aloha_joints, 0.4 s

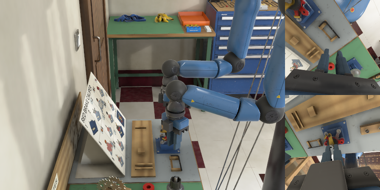R joints -21 -1 102 13 -94 30, 413 -31 123, 3 26 -97, -12 -96 -26, 10. L joints -11 -2 107 0 -105 49, 412 155 136, 0 0 -100, -62 78 0, 22. Torso joints 836. Base. Camera 556 1164 881, -2 -88 -47, -100 3 -1
[-0.186, -0.043, 1.876, -0.003, -1.834, 0.860, 0.23, -0.370, -0.019, 1.783, 0.232, -1.633, 0.528, 0.11, 0.836, 0.000, 0.000, 0.000]

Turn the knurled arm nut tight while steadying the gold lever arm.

[-0.380, 0.006, 1.797, 0.005, -1.801, 1.727, 0.23, 0.075, -0.131, 1.684, 0.870, -1.445, 0.087, 0.00, 0.836, 0.000, 0.000, 0.000]
